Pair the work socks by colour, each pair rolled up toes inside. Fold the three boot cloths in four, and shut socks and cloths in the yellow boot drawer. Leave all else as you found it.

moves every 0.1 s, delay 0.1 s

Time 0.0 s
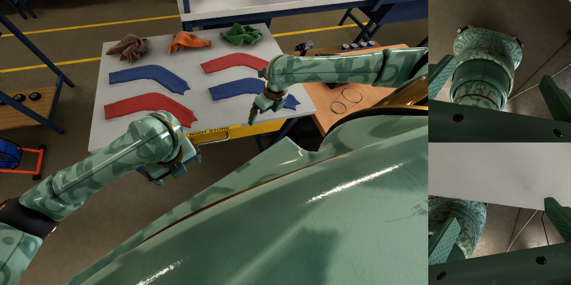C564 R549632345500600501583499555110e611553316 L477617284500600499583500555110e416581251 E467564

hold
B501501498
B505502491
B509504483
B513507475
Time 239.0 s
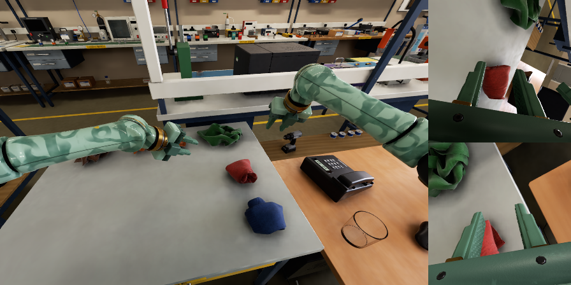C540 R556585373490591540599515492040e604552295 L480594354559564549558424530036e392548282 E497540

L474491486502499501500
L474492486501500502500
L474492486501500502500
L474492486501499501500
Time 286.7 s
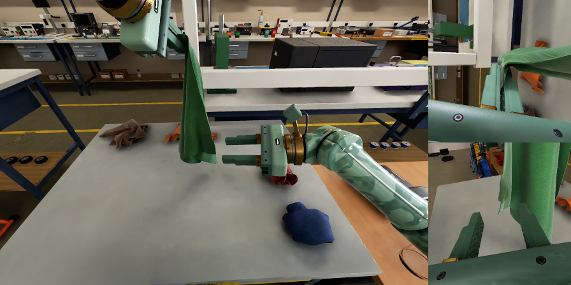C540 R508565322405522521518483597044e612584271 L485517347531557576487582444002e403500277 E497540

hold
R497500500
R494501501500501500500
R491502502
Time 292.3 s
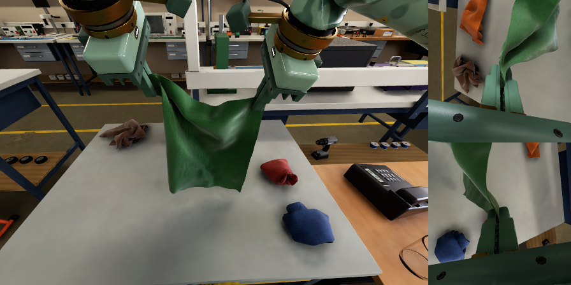C540 R524538327486590541498459591002e598515294 L470533326500589547503547412002e405490269 E497540

R506492499501501493500 L497503495497498501500
R504495500500500496500
R502498500 L500500499
hold
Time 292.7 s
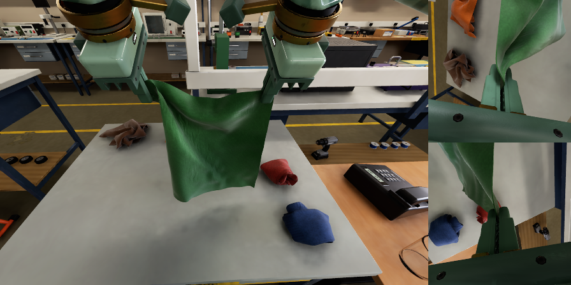C540 R527534327497591542495458590002e595508292 L469534324497590543505543410002e405489269 E497540

hold
hold
hold
hold
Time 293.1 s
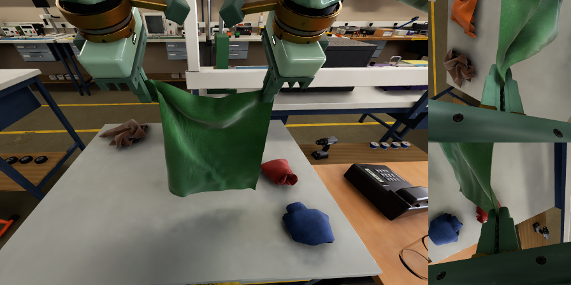C540 R527534327498591542495458590002e595508292 L469534324497590543505543410002e405489268 E497540

hold
hold
hold
hold
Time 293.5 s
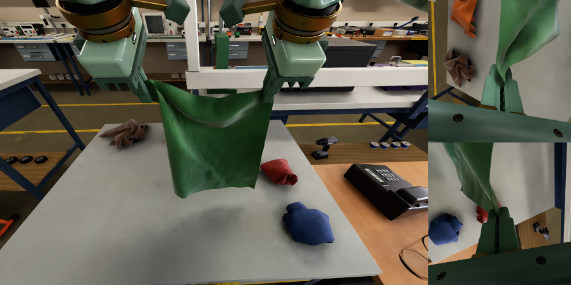C540 R527534327497591542495458590002e595508292 L469534324497590543505543410002e405489268 E497540

hold
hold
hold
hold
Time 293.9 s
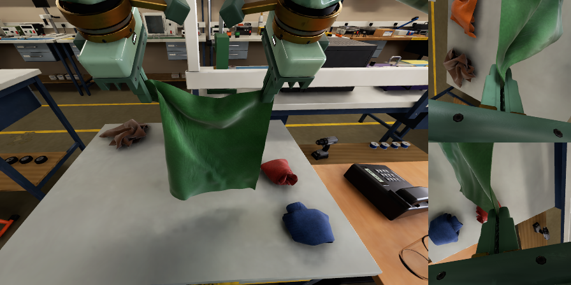C540 R527534327497591542495458590002e595508292 L469534324497590543505543410002e405489268 E497540

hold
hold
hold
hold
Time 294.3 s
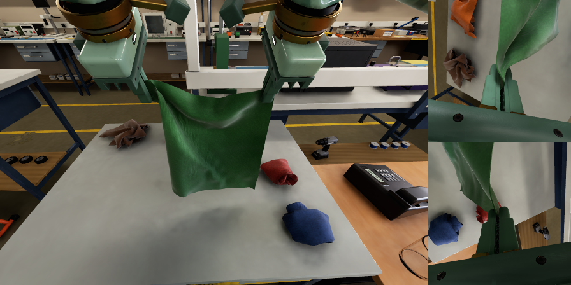C540 R527534327497591542495458590002e595508292 L469534324497590543505543410002e405489268 E497540

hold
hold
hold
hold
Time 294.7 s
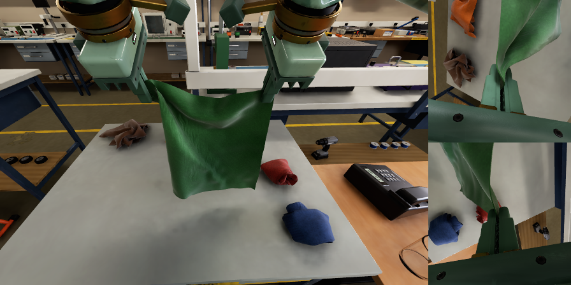C540 R527534327497591542495458590002e595508292 L469534324497590543505543410002e405489268 E497540

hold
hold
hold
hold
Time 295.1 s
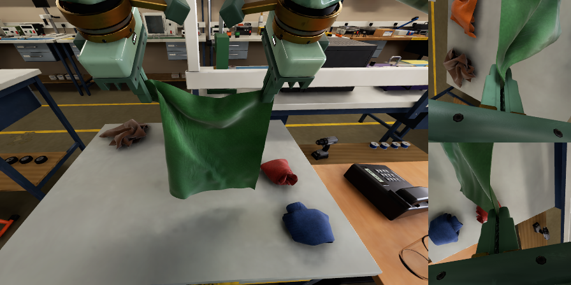C540 R527534327497591542495458590002e595508292 L469534324497590543505543410002e405489268 E497540

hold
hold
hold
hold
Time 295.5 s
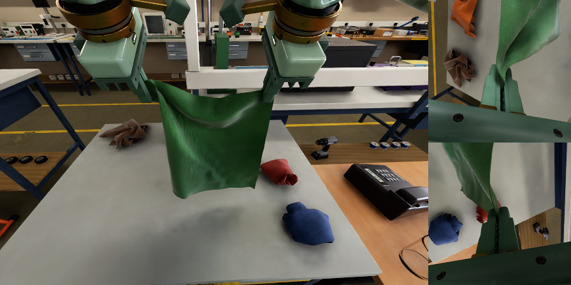C540 R527534327497591542495458590002e595508292 L469534324497590543505543410002e405489268 E497540

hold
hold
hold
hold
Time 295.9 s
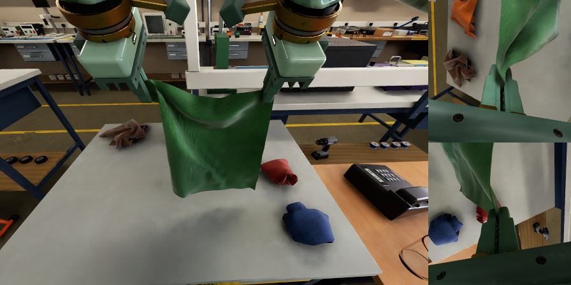C540 R527534327497591542495458590002e595508292 L469534324497590543505543410002e405489268 E497540

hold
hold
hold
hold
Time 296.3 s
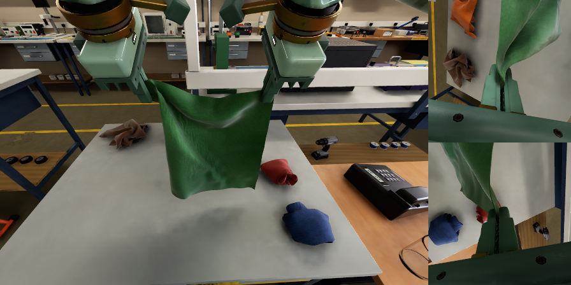C540 R527534327497591542495458590002e595508292 L469534324497590543505543410002e405489268 E497540

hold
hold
R500500500 L500500501502502499500
R500501500499500500500 L500501502505504497500
R499502501 L499501504508506496500
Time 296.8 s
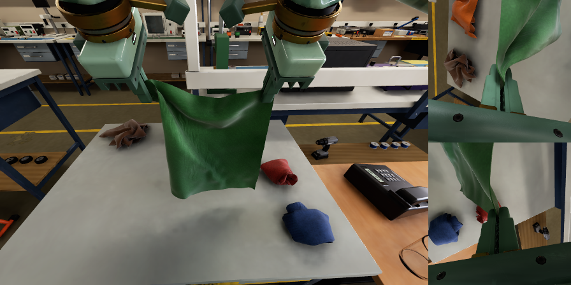C540 R527534327497591542495458591002e595508292 L469534324499589545504545411002e403490268 E497540

R499502502499500500500 L499501505510508496500
R500503502498500500500 L499501505511509495500
R501503502498500499500 L499502505511509495500
R500502502498500499500 L500501505511509495500
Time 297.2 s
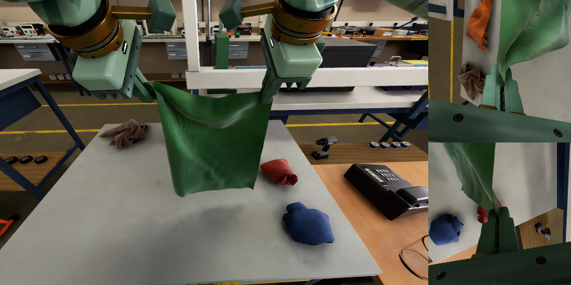C540 R527536328498592540495460592002e595509293 L468535327511581557497558418002e395498268 E497540

R500502502498500500500 L500501504511509495500
R500503503 L499501504511509495500
R500502503499500500500 L499501504511509496500
R500502502498500500500 L500501504511509496500e483520494
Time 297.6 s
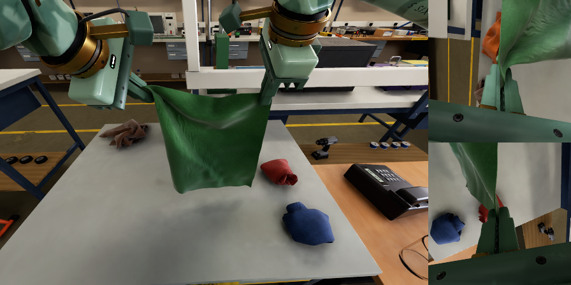C540 R527537330498593537495463593002e594510293 L468536329523572566492569428002e388505267 E497540

R500502502498500500500 L500501504511510495500e484521493
R500502502498500500500 L500501504511510495500
R500502502498500500500 L499501504511509495500
R501503502498500499500 L499501504511509495500
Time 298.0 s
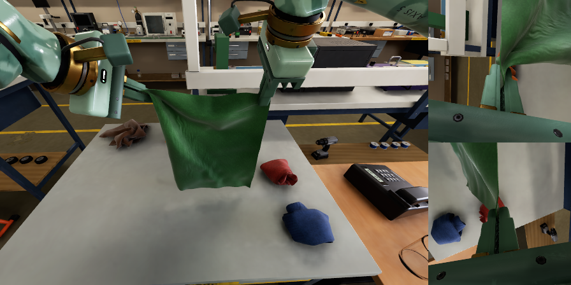C540 R527538331498594534495466594002e594511294 L468537331539556573487582444002e380516263 E497540

R501503502 L500501503511509495500
R500502502498500500500 L500500503511509495500
R500502502 L499500503511509495500
R500502502498500500500 L499501503511509495500
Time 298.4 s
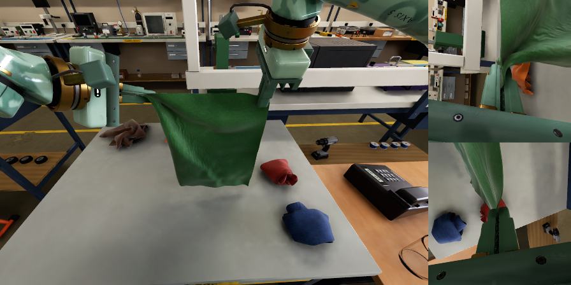C540 R527539332498595532495468595002e593511295 L468537333551543575487590458002e376524260 E497540

R500502502498500500500 L499501502511509495500
R500502502498500500500 L499500502512509495500
R500503502498499500500 L500500502511509495500
R500503502 L500501502511509495500
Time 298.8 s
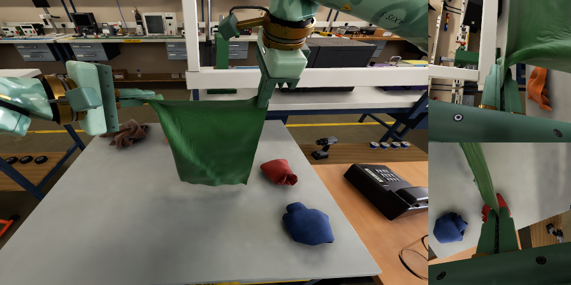C540 R527541333498596529495471596002e592513296 L468538334565524572489597477002e371533255 E497540

R501502502499500500500 L499501502511509496500
R500501502498501500500 L498500501509507496500
R500501501 L499499500506505497500
L499500500
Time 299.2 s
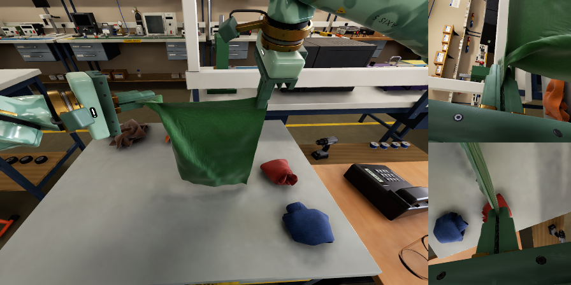C540 R527542334498597526495474596002e591513296 L467538335574510567493599492002e370537253 E497540

hold
hold
hold
hold
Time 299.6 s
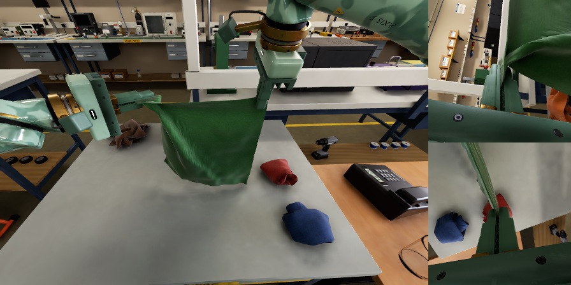C540 R527542335498597526495474596002e592513296 L467538335575509566494600494002e370537253 E497540

hold
hold
hold
hold
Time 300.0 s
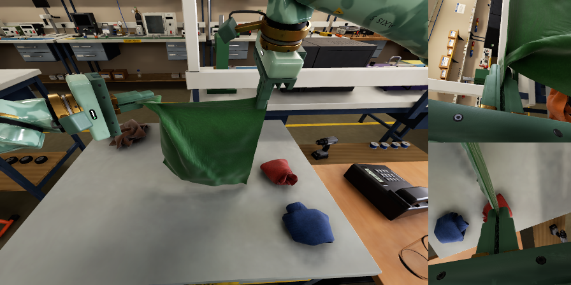C540 R527542335498597526495474596002e592513296 L467538335575509566494600493002e370537253 E497540

hold
hold
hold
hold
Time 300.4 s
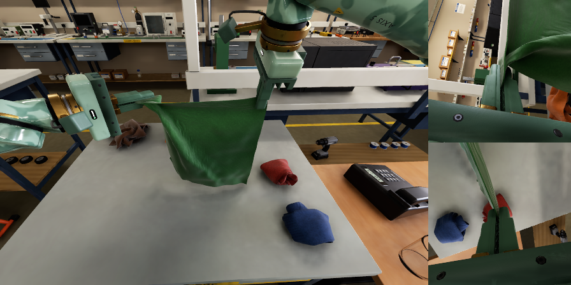C540 R527542335498597526495474596002e592513296 L467538335575509566494600493002e370537253 E497540

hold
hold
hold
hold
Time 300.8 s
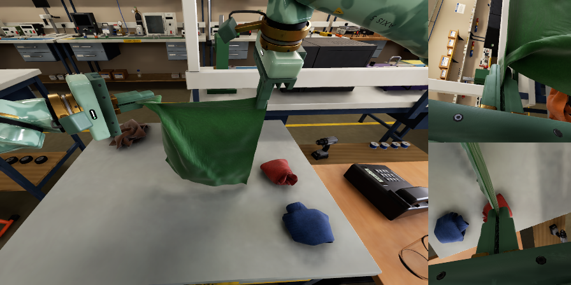C540 R527542335498597526495474596002e592513296 L467538335575509566494600493002e370537253 E497540

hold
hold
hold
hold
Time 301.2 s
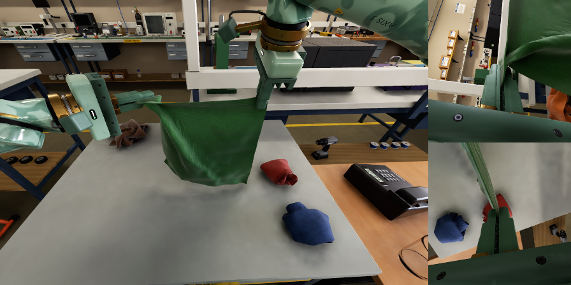C540 R527542335498597526495474596002e592513296 L467538335575509566494600493002e370537253 E497540

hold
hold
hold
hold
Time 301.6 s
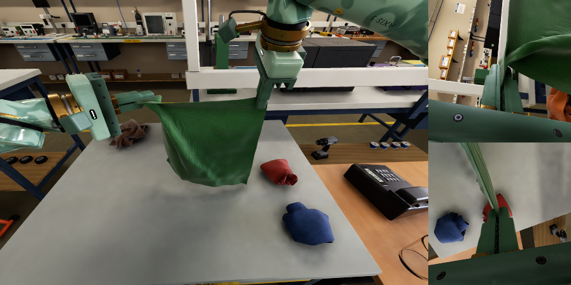C540 R527542335498597526495474596002e592513296 L467538335575509566494600493002e370537253 E497540

R500499505 L500498505
R500498511501499499500 L500497511
R500497517 L499496517
R500497521502500500500e491509507 L498496520
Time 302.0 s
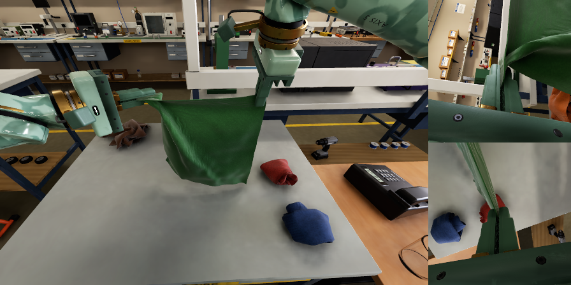C540 R527541339499596526494473596002e589514297 L467537340575509566494600493002e372535256 E497540

R499497523503500500500e490509507 L498497522
R499497523503500500500 L498497523501500500500
R499496523504500500500 L498496523
R500499521504500500500 L498498520
